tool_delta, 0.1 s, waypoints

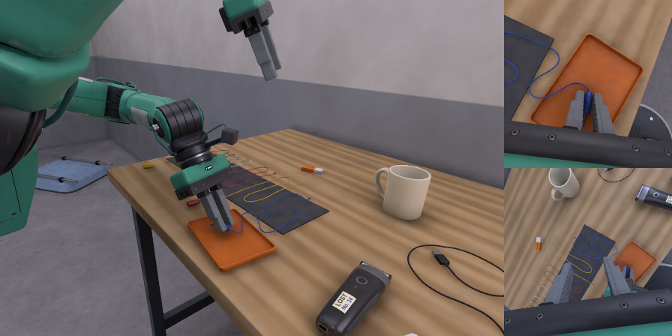R 34 37 540, 38 92 10, -19 19 -96, 44. L -52 313 493, 40 87 -30, -59 -1 -81, 13. Camera 338, 0 38 93, 100 0 0

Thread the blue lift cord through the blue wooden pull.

R500500500500501499500 L494500506500499500487
